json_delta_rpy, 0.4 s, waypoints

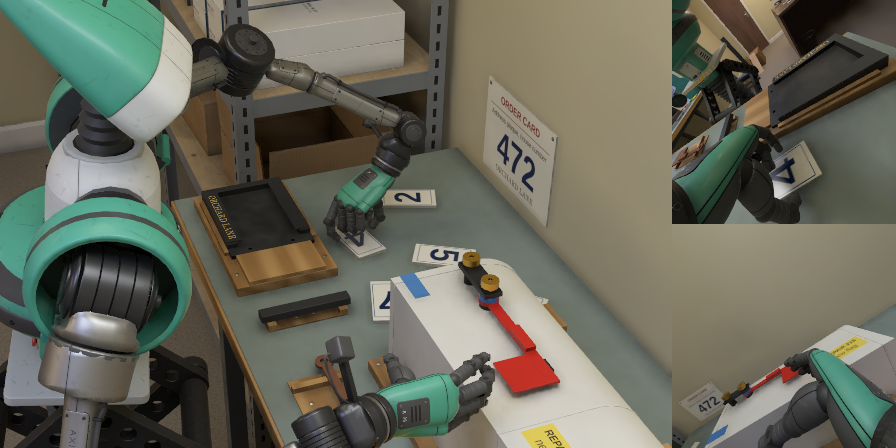R 434 -254 251, 33 90 -28, 94 -32 10, 96, tips 15 -12 123, 21 106 124, 4 106 125, -13 107 122, -28 104 102. L 441 398 16, 0 1 -100, 93 38 1, 41, tips 15 -8 117, 15 -85 118, 6 -43 74, -10 -40 66, -21 -39 59. Base. Camera 154 -1290 1157, 12 83 -55, 99 -15 -1

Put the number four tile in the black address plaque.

{"left": {"position": {"x": 0.1, "y": -0.3, "z": -12.4}, "thumb": {"thumb_x": -0.1, "thumb_y": 0.2, "thumb_z": -0.1}, "index": {"index_x": 0.0, "index_y": -0.2, "index_z": 0.0}, "middle": {"middle_x": 0.0, "middle_y": 0.0, "middle_z": -0.1}, "ring": {"ring_x": -0.7, "ring_y": 0.0, "ring_z": 0.1}, "little": {"little_x": 0.3, "little_y": -0.4, "little_z": 0.9}}, "base": {"forward": 0.0, "left": -0.1, "turn_left": 0.0}}
